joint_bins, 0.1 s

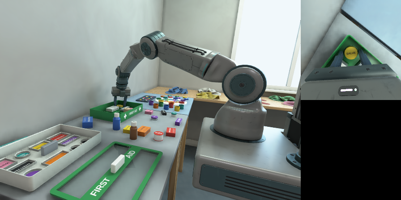R joints 14 66 -28 58 28 49 6, 699 -344 828, 16 -17 -97, -72 -69 0, 50. Torso joints 506. Base. Camera 155 599 1097, 33 -92 -20, -94 -35 6

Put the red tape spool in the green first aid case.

128 125 127 129 127 130 128 116 128 128 128 128
